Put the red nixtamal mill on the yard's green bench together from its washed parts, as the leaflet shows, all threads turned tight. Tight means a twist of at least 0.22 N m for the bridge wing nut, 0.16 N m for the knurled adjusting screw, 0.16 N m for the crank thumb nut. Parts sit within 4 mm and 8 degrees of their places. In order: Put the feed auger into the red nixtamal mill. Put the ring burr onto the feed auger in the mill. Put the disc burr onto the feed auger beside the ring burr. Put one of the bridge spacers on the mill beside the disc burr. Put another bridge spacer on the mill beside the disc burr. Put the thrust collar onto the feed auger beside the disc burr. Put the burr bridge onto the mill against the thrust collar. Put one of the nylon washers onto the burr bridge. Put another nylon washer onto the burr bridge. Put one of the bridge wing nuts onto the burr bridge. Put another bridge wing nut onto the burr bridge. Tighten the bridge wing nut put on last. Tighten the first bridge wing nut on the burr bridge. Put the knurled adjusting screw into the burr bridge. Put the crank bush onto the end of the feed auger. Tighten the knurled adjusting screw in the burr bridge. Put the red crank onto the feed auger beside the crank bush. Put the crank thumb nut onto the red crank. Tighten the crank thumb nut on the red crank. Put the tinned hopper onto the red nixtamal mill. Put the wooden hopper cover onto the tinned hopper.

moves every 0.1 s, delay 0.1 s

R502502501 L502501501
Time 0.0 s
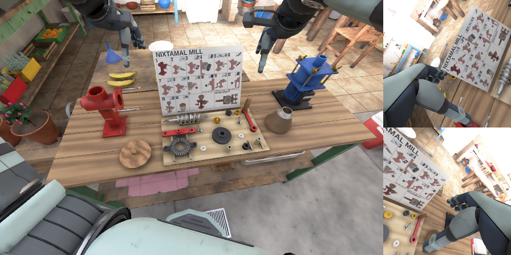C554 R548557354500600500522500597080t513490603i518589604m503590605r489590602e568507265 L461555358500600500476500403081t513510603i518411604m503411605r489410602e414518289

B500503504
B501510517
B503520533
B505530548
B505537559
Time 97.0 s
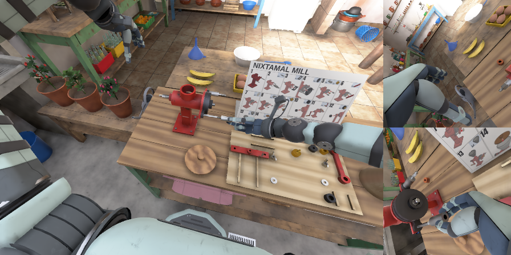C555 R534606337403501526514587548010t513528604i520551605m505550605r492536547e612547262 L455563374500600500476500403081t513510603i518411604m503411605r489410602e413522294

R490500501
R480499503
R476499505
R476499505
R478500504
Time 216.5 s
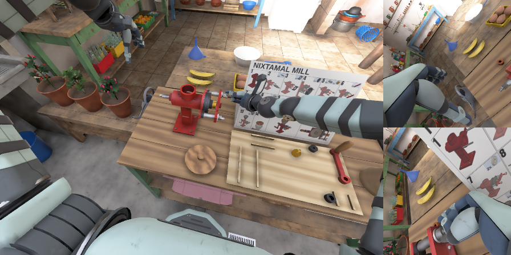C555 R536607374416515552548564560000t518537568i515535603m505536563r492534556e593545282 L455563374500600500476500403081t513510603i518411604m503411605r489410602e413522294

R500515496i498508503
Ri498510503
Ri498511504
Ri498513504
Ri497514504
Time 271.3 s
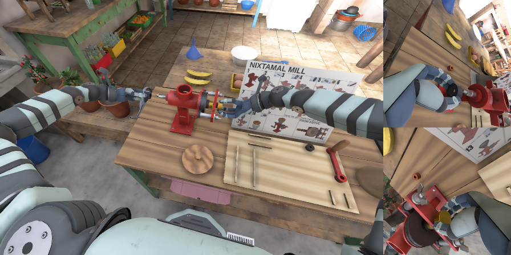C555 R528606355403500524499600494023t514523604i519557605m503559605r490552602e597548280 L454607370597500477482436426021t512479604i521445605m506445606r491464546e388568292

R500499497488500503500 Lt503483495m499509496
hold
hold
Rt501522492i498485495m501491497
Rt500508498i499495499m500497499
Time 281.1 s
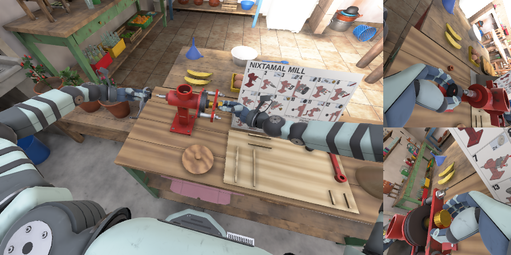C555 R528605354403500523520551584044t512511604i518568606m503568605r490568602e603552277 L454607370597500477482436426021t513479604i521445605m506445606r491464546e388568292

R501500499501500500500
Rt500502500i499498500m501498500r500498500
Rt500505500i499495500m501495500r500495500 Lt503483495m499508497
R501499499i500495500m500495500r500495500
Rt500504500i500494500m500495500r500495500
Rt500504500i500494500m500495500r500495500
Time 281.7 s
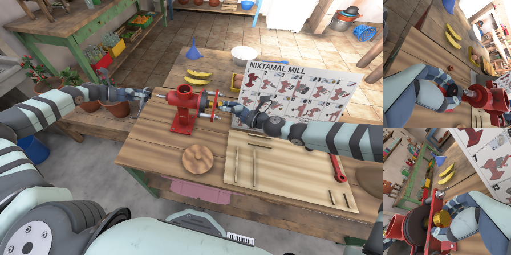C555 R528605354403500523520550584035t513515604i518563606m503564605r490563602e603552277 L454607370597500477482436426021t514479604i520445605m505446605r491464546e388568292

Rt500504500i500494500m500495500r500495500
Rt500504500i500499499m500495500r500495500
Rt500504500i500500499m499500500r500495500
Rt500504500m500501500r500495500
Rt501510498i500492499m500496499
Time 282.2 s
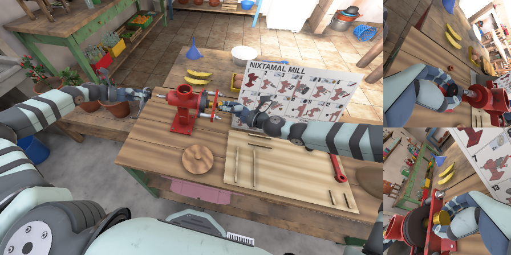C555 R528606354403500523520550584028t513520604i518560605m503560606r490555602e603552277 L454607370597500477482435426021t514479604i520445605m505446605r491464546e388568292

Rt502520493i499484496m501491497
Rt503528489i499479494m501488496
Rt502521493i499484496m501491497
Rt501518494i499486496
hold
Lt501483495
hold
R500499498496500501500
R500499499477500506500
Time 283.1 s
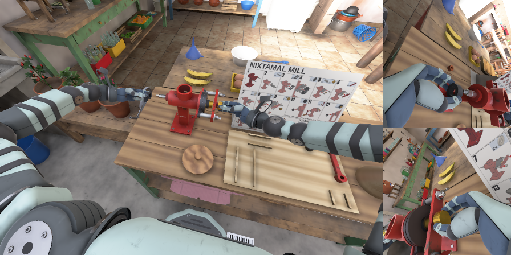C555 R528605354403500523520551584024t513522604i517558605m504559605r490553602e603552276 L454607370597500477482435426021t514479604i520445605m505446605r491464546e388568292

R500500499459500510500
R500500499468500507500t504522492i499485495m500491497
R500500498t506525491i499484495m500490497
Rt509528489i499483495m500489496
hold
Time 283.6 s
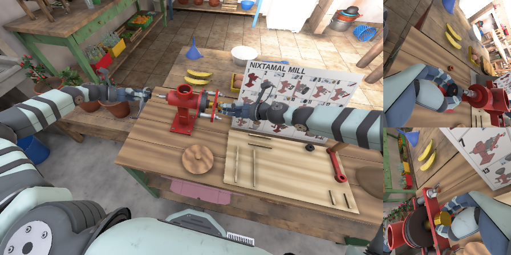C555 R528605355403500523513582556023t508522604i518557605m504559605r490553602e601546276 L454607370597500477482435426021t514479604i520445605m505446605r491464546e388568292

R500500497498500501500t510528489i499483494 Lt500483495
R500501497488500503500
R500501497480500504500
R500500498485500503500t511528488m499488496
hold
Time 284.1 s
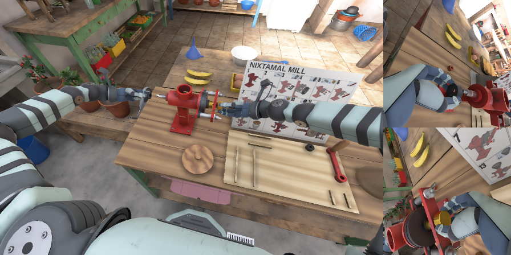C555 R528605355403500524510591541023t508522603i519556605m504559605r490553602e599545277 L454607370597500477482435426021t513479604i520445605m505446605r491464546e388568292

R500500497
Rt513528488
R500500498497500501500
R500501498488500503500
R500501498480499505500t514528488i497482494m501489496
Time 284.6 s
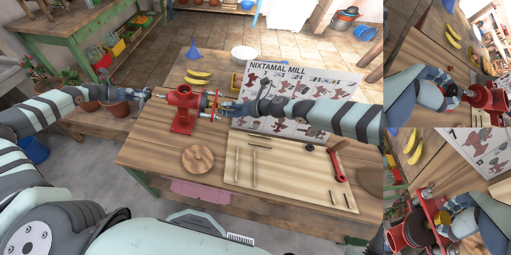C555 R528605355403500524509593535022t508523603i520557605m503559605r490553602e599545277 L454607370597500477482436426021t512479604i520445605m505446605r491464546e388568292

R500500498484499504500
hold
hold
Rt516529488
hold
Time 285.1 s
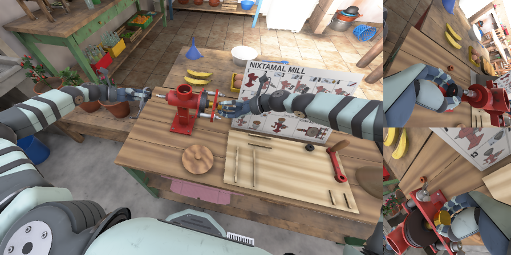C555 R528606355403500523505598520023t508523603i519557605m503559605r490553602e598546278 L454607370597500477482436426021t512479604i520445605m505446605r491464546e388568292

hold
Rt517529487
hold
Rt513523492i498486496m500491497
Rt505508499i499495499m500497499
Rt500499500i499500500m500501500
Ri499501500r500501500
Rm500501500r500502500
Rt501500500i500501500m500501500r500502500
Rt501498500i500502500m500503500r500504500
Rt502492500i500506500m500506500r500508500
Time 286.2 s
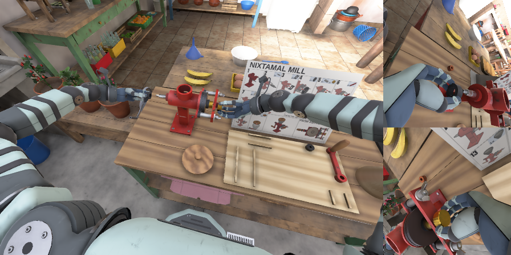C555 R528606355403500523504598519028t508520604i520561606m503561605r490555602e598546279 L454607370597500477482436426021t512479604i520445605m505446605r491464546e388568292

Rt504489500i499510499m500509500r500511500
Rt503493501i498507500m500506500r500510500
Rt503497501i498502500m500502500
Ri499499500m500499500
hold
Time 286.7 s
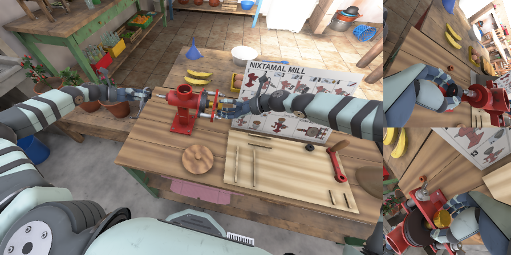C555 R528606355403500523504598519045t512511605i518568605m503568605r490568602e598546279 L454607370597500477482436426021t512479604i520445605m505446605r491464546e388568292

hold
L509499498
L517499498501500501500
L521499498
L520499499
L513499499
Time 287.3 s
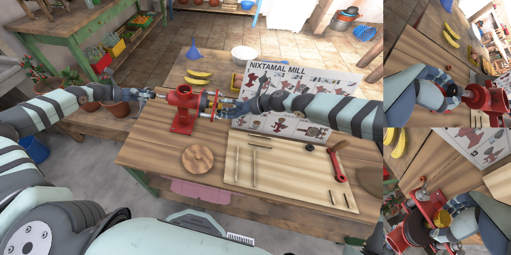C555 R528606355403500523504598519044t512511605i518568605m503568605r490568602e598546279 L460607370597501477483436425021t512479604i520445605m505446605r491464546e389568293

L505499498
L501499498
L501499498
L503499498
L505499498
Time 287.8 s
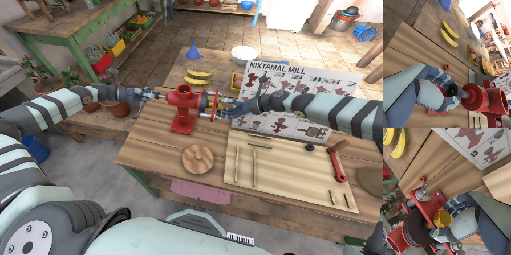C555 R528606355403500523504598519044t512511605i518568605m503568605r490568602e598546279 L463607370597501477483436425021t512479604i520445605m505446605r491464546e389568294

L506499498
L505499498
L503499498
hold
hold
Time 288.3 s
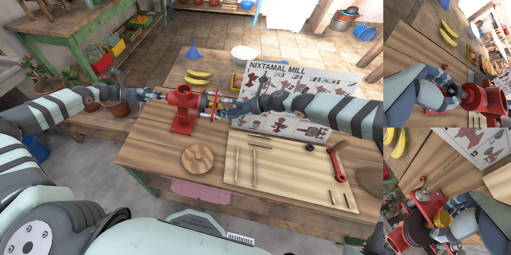C555 R528606355403500523504598519044t512511605i518568605m503568605r490568602e598546279 L465607369597501477483436425021t512479604i520445605m505446605r491464546e390568295

L506499497
L511498496
L513498496
L512499496
L510499496
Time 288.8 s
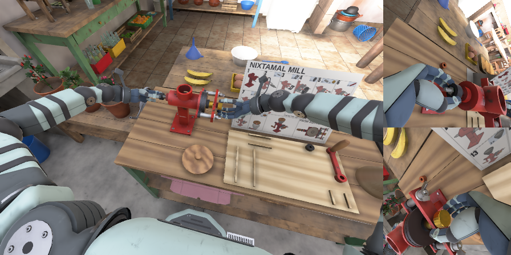C555 R528606355403500523504598519044t512511605i518568605m503568605r490568602e598546279 L469607368597501477483436425021t512479604i520445605m505446605r491464546e390568295

L508499497t501487497i498508498m500506498
L506499498t500496499i499503499m500502499
Lt500501500i500499500m500499500
hold
Li500499500m500499500
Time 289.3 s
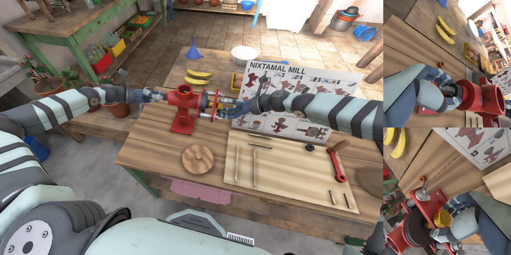C555 R528606355403500523504598519044t512511605i518568605m503568605r490568602e598546279 L472607368597501477483436425023t512481604i520444605m505445605r491464546e391568296

Lt500501500i500499500m500499500
Lt500503500i500497500m500497500
Lt500506500i500493500m500492500r500501503
Lt500508500i500491500m500489500r500502505
Lt500505500i500492500r500502506
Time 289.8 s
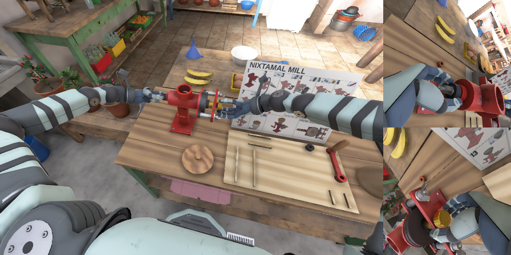C555 R528606355403500523504598519044t512511605i518568605m503568605r490568602e598546279 L472607368597501477483436425034t512485605i520438605m505439606r491464548e390568296

Li500496500r500501505
Lm501499500r500500504
hold
hold
hold
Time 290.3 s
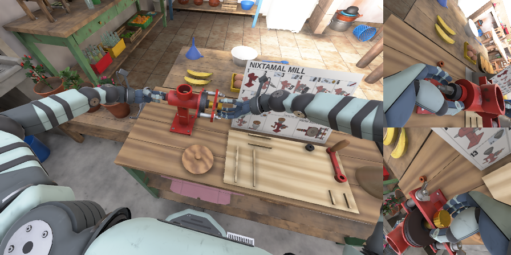C555 R528606355403500523504598519044t512511605i518568605m503568605r490568602e598546279 L472607368597501477483436425044t512489604i520433605m506433606r491466555e390568296

R520499493 L482499503
R539499488 L464497507499499501500
R548498482 L457491507495495501500
R549497478 L461485506491490502500
R550496476 L476479504487486503500
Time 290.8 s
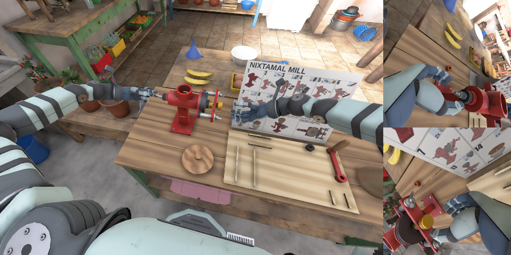C555 R544605349403500523504598519044t512511605i518568605m503568605r490568602e605545272 L457605371598501482488432428044t512489604i520433605m506433606r491466555e388567293

R550496477 L492475500483483504500
R551496477 L500473498482482504500
R550496477 L503472497482482504500
R549496477 L503472498482482505500e503489503
R549496476 L503472498483482505500
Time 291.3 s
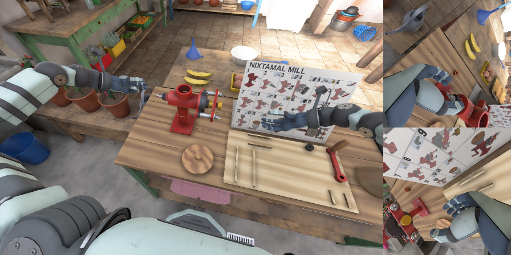C555 R571604338403500523505598519044t512511605i518568605m503568605r490568602e615545256 L453591373599507513513413453044t512489604i520433605m506433606r491466555e385562287

R549496476 L503473497482482504500
R548496477 L504472497482482504500
R541496480 L503475498485484504500
R531497485 L502480499488488503500
R517498491 L501489499493493501500
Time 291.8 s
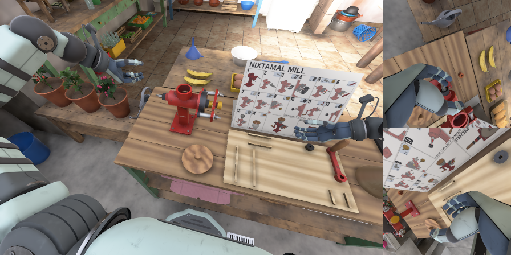C555 R595602326403500523504598519044t512511605i518568605m503568605r490568602e619545244 L454578373589523539530405488044t512489604i520433605m506433606r491466555e389551292

L500496499
hold
hold
hold
hold
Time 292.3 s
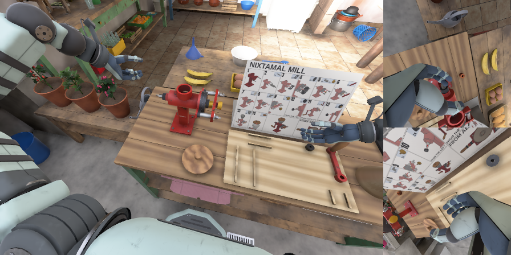C555 R598601325403500523505598519044t512511605i518568605m503568605r490568602e620546243 L454576373587525542531405493044t512489604i520433605m506433606r491466555e392548293

B501498498
B503491490
B506482480
B509472469
L506498499500500501500 B512463459
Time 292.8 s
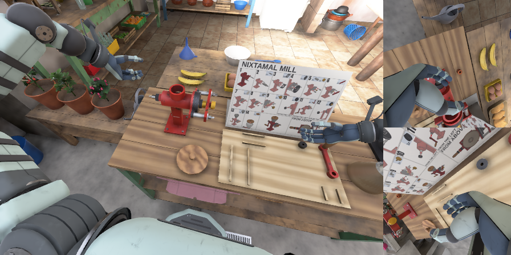C555 R599601325403501523505598519044t512511605i518568605m503568605r490568602e620546244 L455576373587525542530405493044t512489604i520433605m506433606r491466555e391549292

R504501499500500501500 B514455450
B515448443
R500499498 L500499498 B516442436
B518436433
B520434430
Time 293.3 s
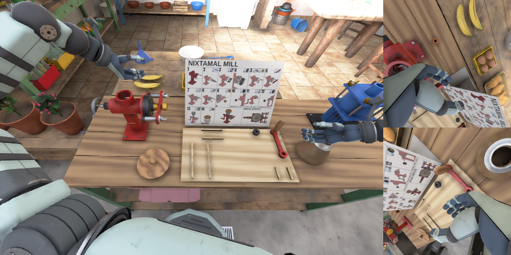C554 R603599327403501523506598520044t512511605i518568605m503568605r490568602e624548250 L459576375588523542529405492044t512489604i520433605m506433606r491466555e396548295

B520434428
B518435427
B516438430
R499500500 B515442434
B516445439
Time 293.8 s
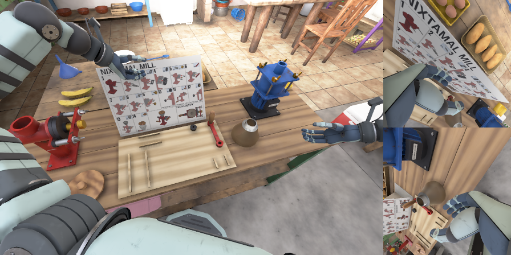C554 R601601327403500523504598519044t512511605i518568605m503568605r490568602e623548247 L458576375587525542531405493044t512489604i520433605m506433606r491466555e397548298

B514449444
B510456453
B506465467
B502473480
B501483489
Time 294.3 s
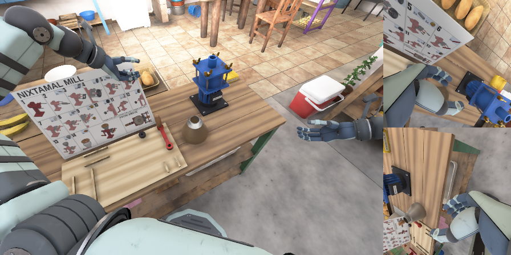C554 R593602327403499523504598519044t512511605i518568605m503568605r490568602e611545247 L449576375587526542531405493044t512489604i520433605m506433606r491466555e383550294

hold
hold
hold
hold
hold
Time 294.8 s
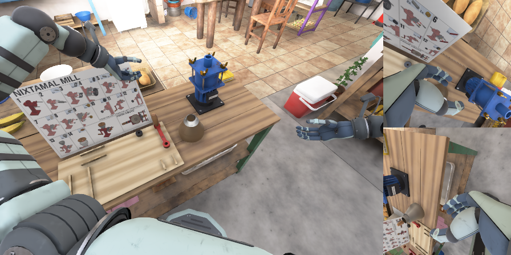C554 R595602329403500523504598519044t512511605i518568605m503568605r490568602e616546249 L451577377587525542531405493044t512489604i520433605m506433606r491466555e390549298

hold
hold
hold
hold
hold
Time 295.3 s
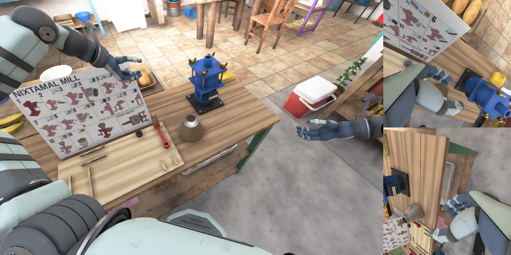C554 R595602329403500523504598519044t512511605i518568605m503568605r490568602e616546250 L452576377587525542531405493044t512489604i520433605m506433606r491466555e390549299

L500506499494493501500
L501510496487486503500
R499502502 L503512495483483504500e511484505
L504513495482483504500e514478504
L504514495482483504500e517475503
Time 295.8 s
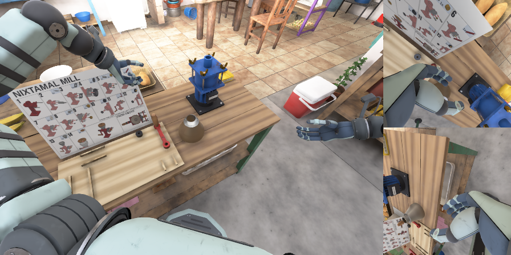C554 R595602329403500523504598519044t512511605i518568605m503568605r490568602e616547250 L452580375576538552534408517044t512489604i520433605m506433606r491466555e393546301

L503513495482482504500e519475503
L503513495482482503500e521475504
L503513495483482503500e523476505
L504513496483482504500e526478505
L504513496482482504500e529479506
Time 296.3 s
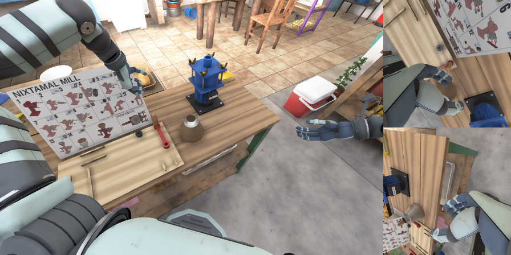C554 R595602329403500523504598519044t512511605i518568605m503568605r490568602e616546250 L454588371551563558526424559044t512489604i520433605m506433606r491466555e407533306

L504513496482482504500e530482506
L504513497482482503500e530485506
L503514497482482503500e531488507
L503514497482482504500e531491508
L503514498482482504500e530496508
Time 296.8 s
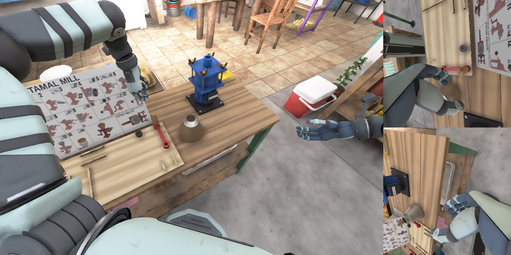C554 R595602329403500523504598519044t512511605i518568605m503568605r490568602e616546250 L455595367529582549508447585044t512489604i520433605m506433606r491466555e420528310

L503514498482482503500e530500509
L503514499482482503500e529504509
L503514499483482503500e529508511
L503514500483482503500e529512511
L502515500482482503500e527514510
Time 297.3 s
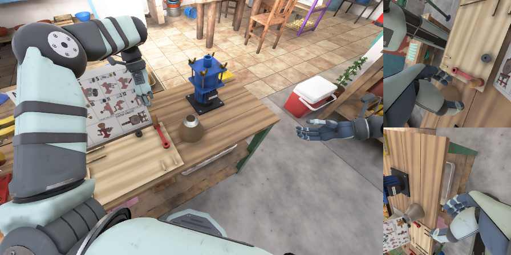C554 R595602329403500523504598519044t512511605i518568605m503568605r490568602e616546250 L456603364508597523476479595044t512489604i520433605m506433606r491466555e441534319

L503517500482482503500
L503520500484483503500
L501526502489489502500
L499528503495494501500
L499519504
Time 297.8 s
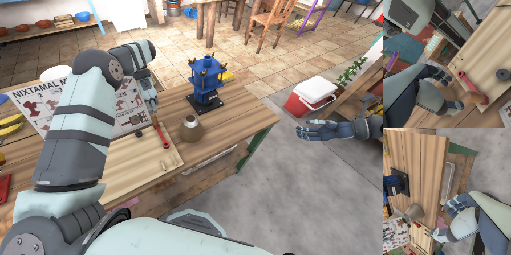C554 R594602329403500523504598519044t512511605i518568605m503568605r490568602e616546250 L457613361500600501454499589044t512489604i520433605m506433606r491466555e448546324

hold
hold
hold
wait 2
L499502505
L498503506
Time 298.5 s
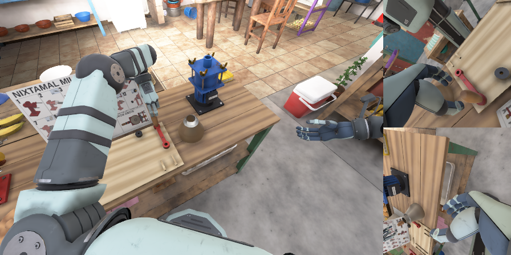C554 R595602329403500523504598519044t512511605i518568605m503568605r490568602e616546250 L457616361500600501454499589044t512489604i520433605m506433606r491466555e447549326

L498504507
hold
hold
hold
L498514506499500499500
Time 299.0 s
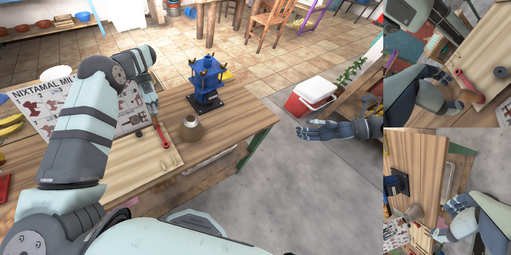C554 R595602329403500523504598519044t512511605i518568605m503568605r490568602e616546250 L457616362500600501454499589044t512489604i520433605m506433606r491466555e448550326

L496525507499501499500
L497528506
L499525505500500500500
L499524505
L499524505
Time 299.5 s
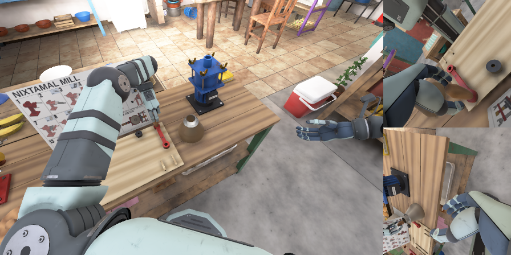C554 R595602329403500523504598519044t512511605i518568605m503568605r490568602e616546250 L456628362500600500455500589044t512489604i520433605m506433606r491466555e447557328

L499525505
L499523505
L499515505
hold
hold
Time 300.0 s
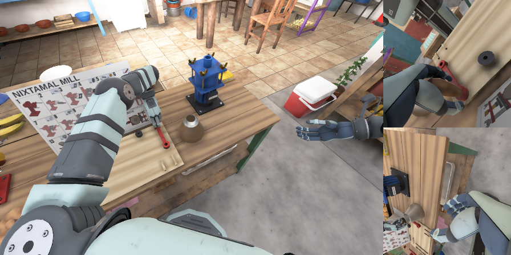C554 R595602329403500523504598519044t512511605i518568605m503568605r490568602e616546250 L456637362500600500455500589044t512489604i520433605m506433606r491466555e447565329

L501502505
L501503505t500498500i500502500m500502500
Lt500494500i500505500m500506500
hold
Lt500495500i500505500m500506500
Lt500496500i500505500m500506500
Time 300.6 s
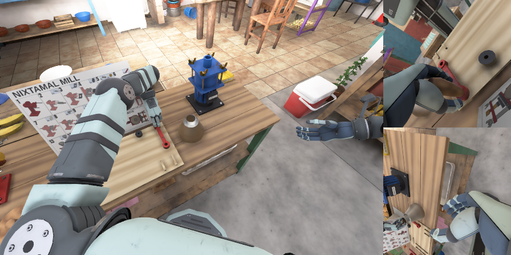C554 R595602329403500523504598519044t512511605i518568605m503568605r490568602e616546250 L456637362500600500455500589034t512484605i520437605m506438606r491466555e447565329

Lt500496500i500505500m500506500
L500502505t500496500i500505500m500506500
Lt500495500i500505500m500501499
Lt500495500i500505500
Lt500495500i500501500
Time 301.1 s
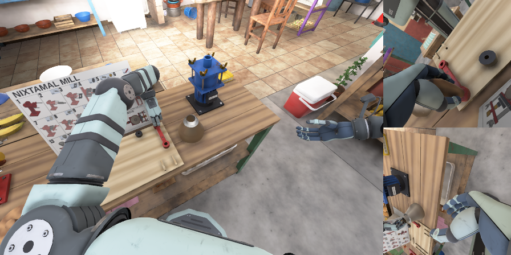C554 R595602329403500523504598519044t512511605i518568605m503568605r490568602e616546250 L456637362500600500455500589022t512479605i520444606m506444605r491466555e447565329

Lt501494498i499504499m500504499
Lt502484495i498509497m499510497r500500498
Lt503474490i497515495m499514495
Lt503476490i498514495r500500498
Lt502481494i499511497m500509497r500500498
Lr500500498
Lr500500498
Lt502481493r500500498
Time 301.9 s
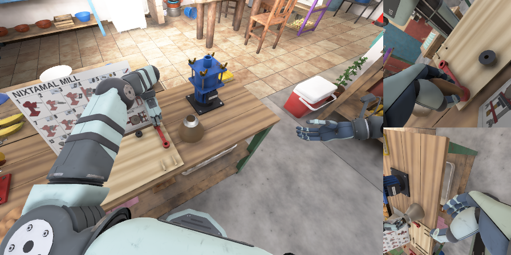C554 R595602329403500523504598519044t512511605i518568605m503568605r490568602e616546250 L456637362500600500455500589018t512476604i521446605m505446605r491466551e447565329

hold
L499499505r500499498
L499484504
L499467503
L497456499t502480493i497512496m499510496r500499498
L494454493t503478492i497514495m499512494
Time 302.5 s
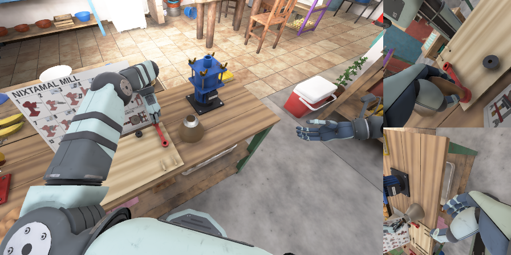C554 R595602329403500523504598519044t512511605i518568605m503568605r490568602e616546249 L456627361500600500455500589018t512475604i521445606m505445606r491465549e447555327

L490456487t503476490i497515494m499514493
L487458482t504474490i498516494e482448479
L487460479e479450475
L487459478t503475490e484454473
L487459478e488456470
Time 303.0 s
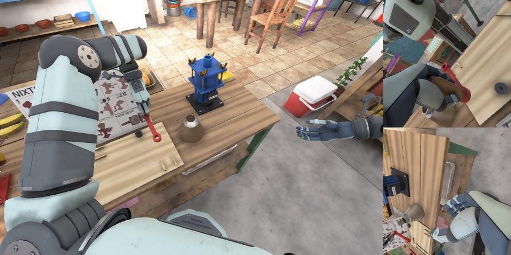C554 R595602329403500523504598519044t512511605i518568605m503568605r490568602e616546250 L451604351500600501454499589017t512475604i521445606m504446605r491464547e438532317

L487460479e493458467
L487460479e499460465
L487461479e506462464
L489467482e509469467
L491474486e510476471
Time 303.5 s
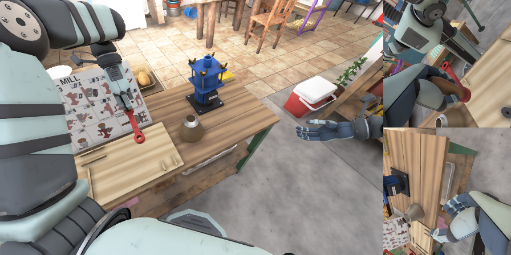C554 R595602329403500523504598519044t512511605i518568605m503568605r490568602e616546250 L444582338500600501454499589017t512475604i521445606m504446605r491464547e438514303

L495486494e507484480
Le503491488
hold
L499500503499500499500
hold
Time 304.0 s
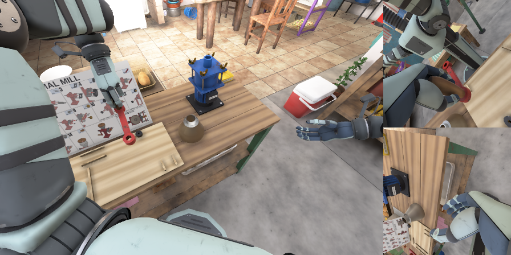C554 R595602329403500523504598519044t512511605i518568605m503568605r490568602e616546250 L442577335500600500454500589017t512475604i522445606m504446605r491464547e440512300

hold
Li496517494m501513494 B498505505
L499500503499500500500 B495513514
B492523525
B489532534
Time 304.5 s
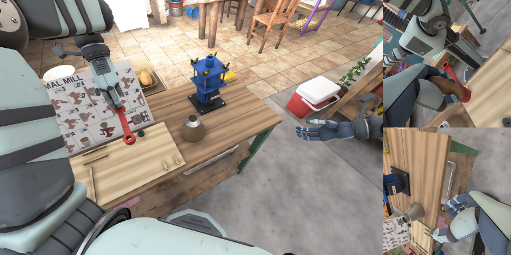C554 R594603329403499523504598519044t512511605i518568605m503568605r490568602e614546249 L442576335500600500454500589017t512475604i521445606m505446605r491464547e438512299

B485540542
R496499500 B482547551
B477551559
B475556564
B473559567
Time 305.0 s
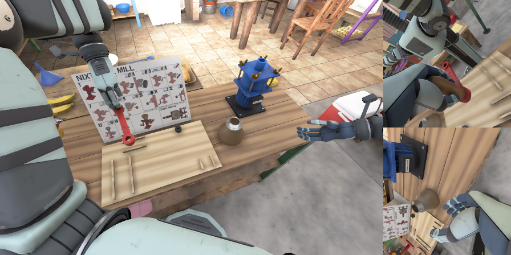C555 R597601326403501523505598518044t512511605i518568605m503568605r490568602e617546247 L444578332501600499454502589017t512475604i521445606m506446605r491464547e439510291

B470567567
L516499502 B471567564
B476562567
B477559569
B479555565
